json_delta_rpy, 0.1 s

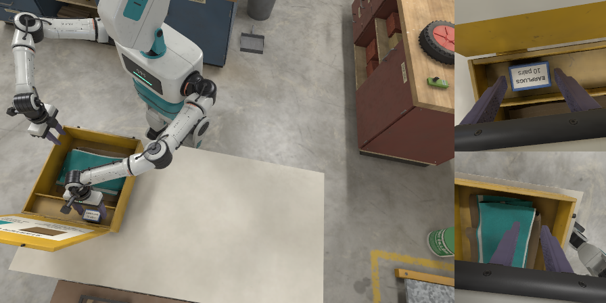R 512 -175 203, 0 0 -100, -88 -47 0, 38. L 654 139 109, 21 12 -97, 48 -88 0, 87. Base. Camera 586 634 1330, -39 -17 -90, -60 79 11

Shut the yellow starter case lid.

{"left": {"position": {"x": -1.3, "y": -0.7, "z": 8.8}}}
